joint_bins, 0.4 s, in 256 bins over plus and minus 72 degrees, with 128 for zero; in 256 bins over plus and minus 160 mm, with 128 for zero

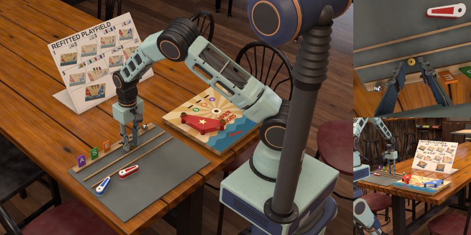R joints -23 52 -19 90 23 41 -6, 570 91 39, 0 0 -100, 0 100 0, 33. Torso joints 365. Base. Camera -446 907 1154, 55 -57 -61, -72 -69 0

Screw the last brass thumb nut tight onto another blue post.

128 129 128 128 128 127 128 60 128 128 128 128
